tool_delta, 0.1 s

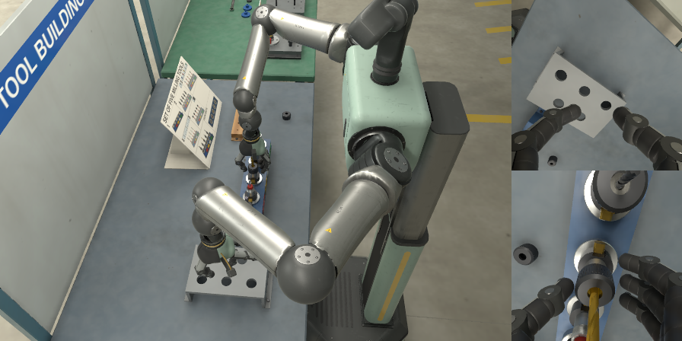R -65 1202 1063, 0 100 -1, 99 0 17, 46, tips 0 -33 145, 23 30 146, 0 31 147, -23 30 147. L -144 1031 556, -1 100 0, -90 -1 -44, 32, tips 0 26 145, 23 -103 129, 0 -24 146, -23 -102 129. Base. Camera 1346, -4 75 66, 100 5 0

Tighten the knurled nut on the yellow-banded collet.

R500500500500501449501t500500500i500500500m500500500r500500500 L500500500500500500501t500500500i500500500m500500500 B500500500
